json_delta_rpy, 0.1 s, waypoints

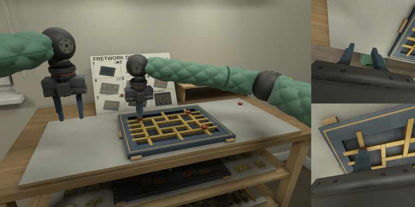R 785 111 57, 0 0 -100, -1 -100 0, 0. L 644 351 156, 0 0 -100, -1 -100 0, 45. Base. Camera 65 253 416, 88 -26 -39, -29 -96 -1

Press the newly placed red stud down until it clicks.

{"right": {"position": {"x": -0.4, "y": -0.2, "z": -8.8}, "rotation": {"roll": 0.0, "pitch": 0.6, "yaw": 0.0}}, "left": {"position": {"x": 0.9, "y": -0.1, "z": -0.5}, "rotation": {"roll": -0.1, "pitch": 0.2, "yaw": 0.1}}}
